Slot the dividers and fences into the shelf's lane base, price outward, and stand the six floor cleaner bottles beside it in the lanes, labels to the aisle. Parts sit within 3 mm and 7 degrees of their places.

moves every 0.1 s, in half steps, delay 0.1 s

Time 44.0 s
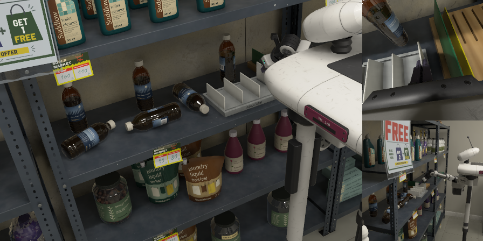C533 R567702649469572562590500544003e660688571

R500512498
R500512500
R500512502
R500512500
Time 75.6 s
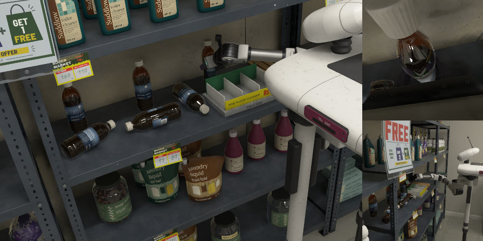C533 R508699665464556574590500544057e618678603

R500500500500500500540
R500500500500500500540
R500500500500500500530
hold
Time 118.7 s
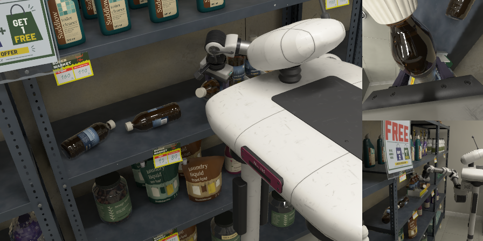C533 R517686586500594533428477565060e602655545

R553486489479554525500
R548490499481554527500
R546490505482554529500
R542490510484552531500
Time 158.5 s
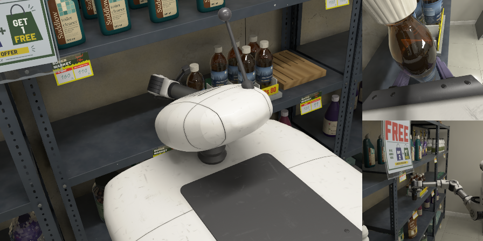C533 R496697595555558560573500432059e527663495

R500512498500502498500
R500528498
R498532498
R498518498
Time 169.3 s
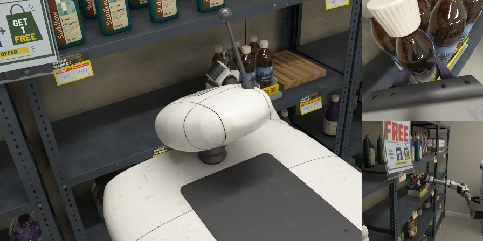C533 R527693616521556580597499475062e549673486

hold
hold
hold
hold
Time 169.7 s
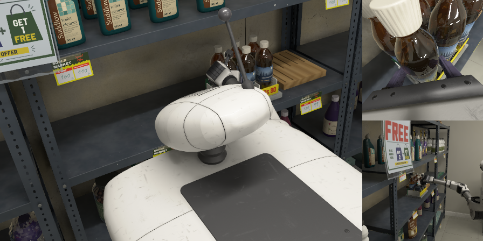C533 R527693616521556580597499475081e549673486

R500500500500500500469
hold
hold
hold
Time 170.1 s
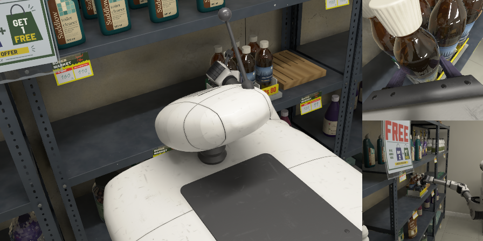C533 R527693616521556580597499475077e549673486

hold
hold
hold
hold
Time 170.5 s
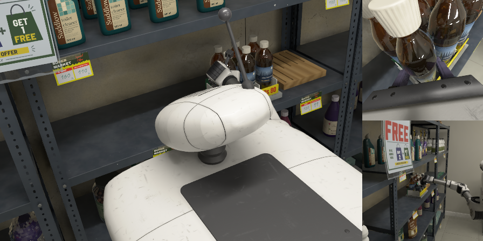C533 R527693616521556580597499475060e549673486

R500500500
R500494500
R500490500
R498490502
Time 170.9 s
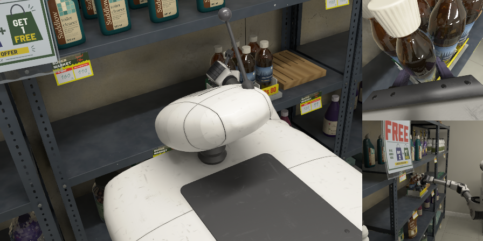C533 R527693616521557580597499475060e548673486

R500492502
R500498502
R500504500
R498504498
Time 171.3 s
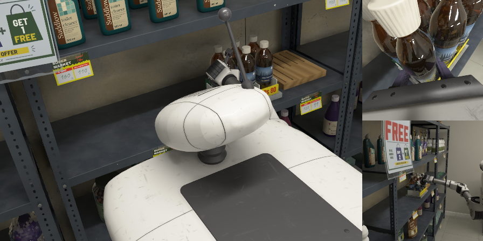C533 R527693616521557580597499475060e548673486

R500504498
hold
hold
R500504500498500500521
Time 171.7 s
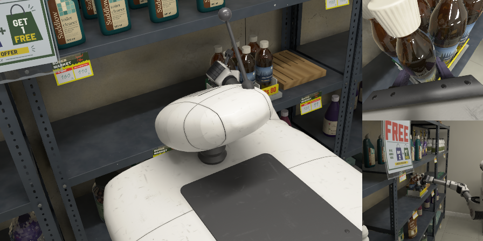C533 R527693616521556580597499475060e548673486

hold
hold
hold
hold
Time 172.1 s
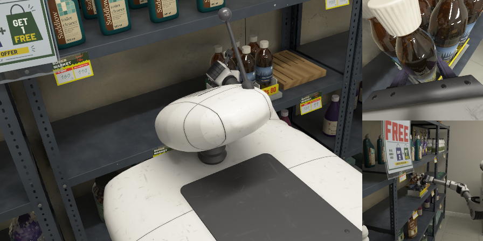C533 R527694616521557580597499475080e548673486

hold
hold
hold
R492478469
R483458439
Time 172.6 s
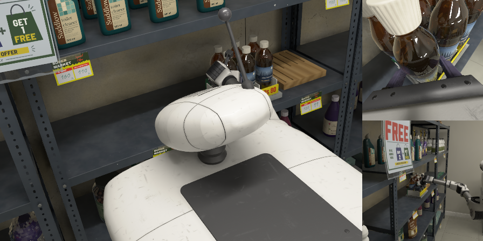C533 R527694616521557580597499475081e549672485

R484444427500498500500
R491446437502496500500
R508444458504488498500
R529438474506480498500
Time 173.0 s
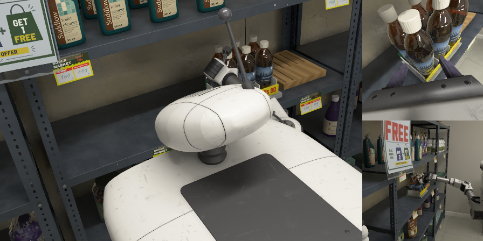C533 R524683603520556581597499477081e557666476

R555422485508470498500
R574408494510462501500
R584402499512458501500
R582406500514460501500
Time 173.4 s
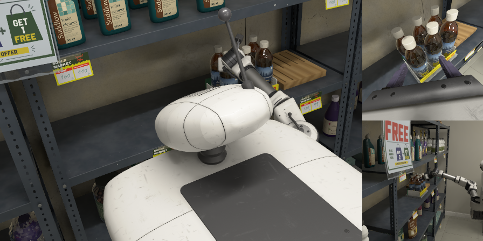C533 R536666600502551586600499499081e564667468

R566424500512468501500
R548446501508476500500
R524470501504486500500
hold
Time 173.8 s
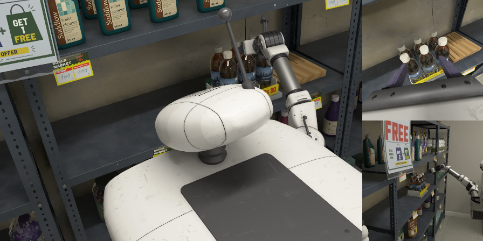C533 R549652600483545588598499519081e564669469

hold
hold
hold
hold
hold
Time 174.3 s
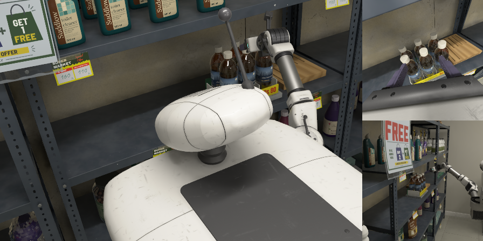C533 R549652600482544588598499520081e564669470

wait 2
R474514507510498503469
R447530515520494505500
R431542520524492505500
R429538520524490505500
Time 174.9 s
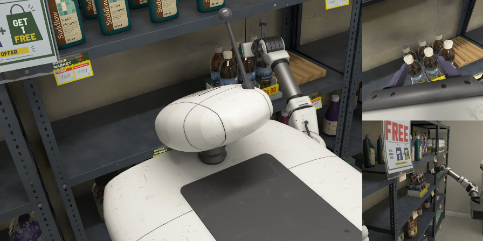C533 R540656603479535591597499523062e566676469

R435532518522492505500
R447530523518494505500
R460524538512496505500
R469520552506498502500
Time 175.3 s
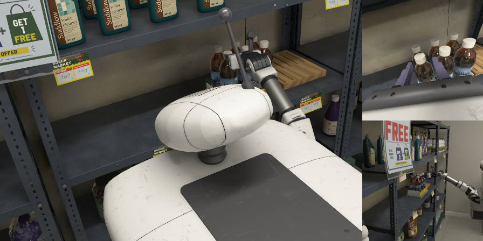C533 R529662608473522594596499528050e566684472

R479516557
R483512549
R492506530502500500500
hold
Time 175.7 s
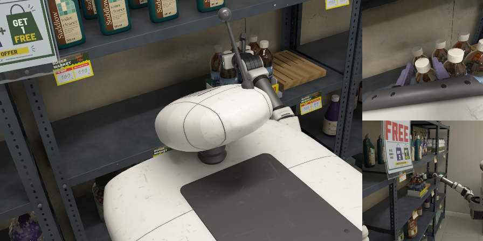C533 R525665617473521594596499528050e559685479

hold
hold
R500500500
hold
hold
R500500500500500500468
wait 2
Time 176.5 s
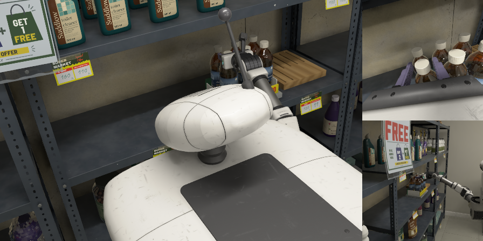C533 R525665618473521594596499528049e559685479

hold
hold
hold
hold
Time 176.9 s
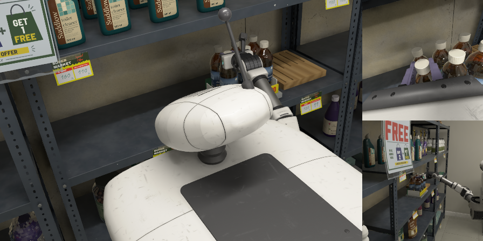C533 R525665618473521594596499528032e559685479

hold
R500494500
R500490500
R498488498
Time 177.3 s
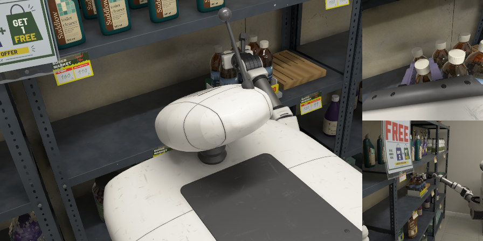C533 R525665618473521594596499528032e559684480

R498488494500500500500
R498494494
R500502498
R500504500
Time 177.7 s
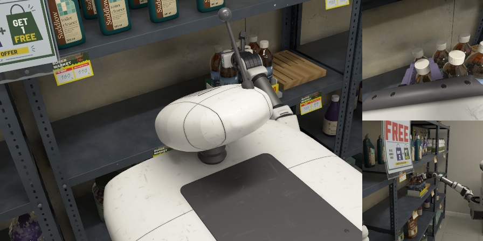C533 R525664617473521594596499528032e559684479

R500504498
hold
R500500498
hold
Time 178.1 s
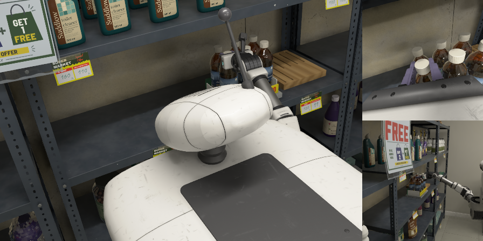C533 R525665617473521594596499528032e559685479

hold
R498502500500500500518
hold
hold
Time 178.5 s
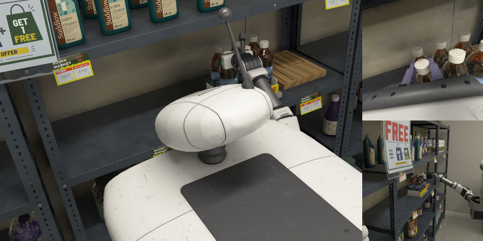C533 R525665617473521594596499528032e559685479

hold
hold
hold
hold
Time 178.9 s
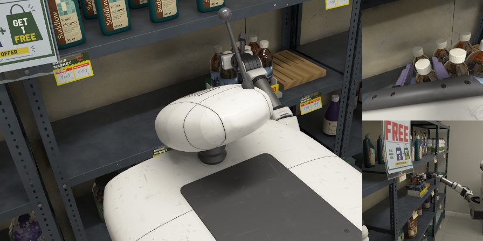C533 R525665617473521594596499528050e559685479

hold
R510492468
R519486437
R528480423
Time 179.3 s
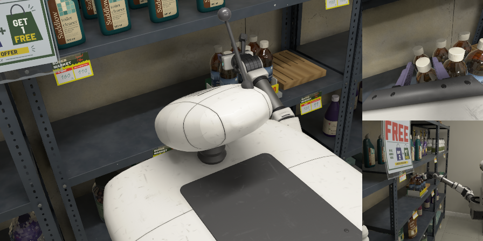C533 R527664611473521594596499528050e564685474

R528480433496498500500
R536478456490498497500
R549474477486500495500
R571464492478500493500
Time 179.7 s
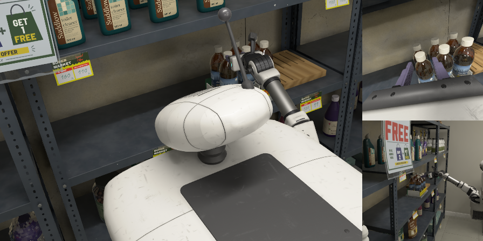C533 R534659601473526593596499528050e569682467

R582460498472500492500
R574460500474500493500
R558472499480500495500
R532484500
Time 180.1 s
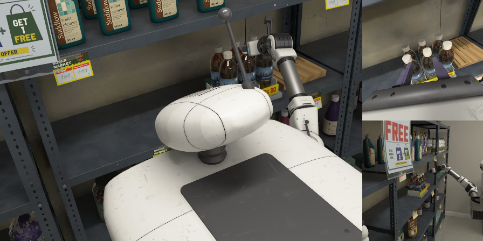C533 R549652601475543587596499528050e563671471

hold
hold
hold
hold
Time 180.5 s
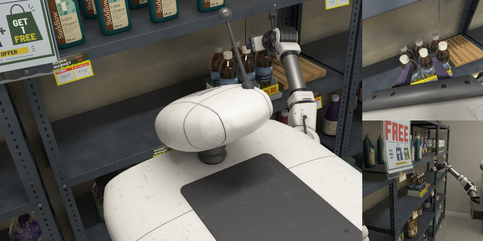C533 R551651602475544586596499528050e562670472

hold
hold
hold
hold
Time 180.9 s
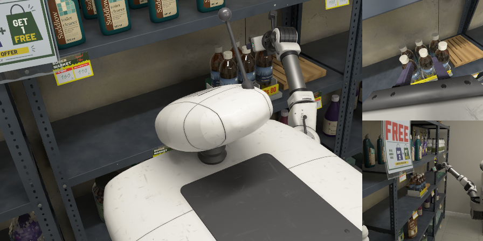C533 R551652602475544586596499528050e562670472

hold
hold
hold
hold
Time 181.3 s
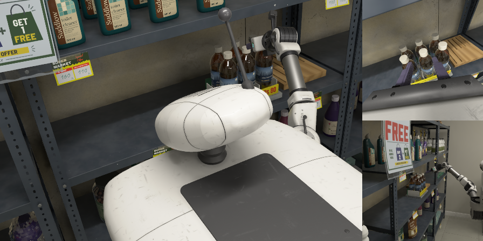C533 R551652602475544586596499528050e562670472

done
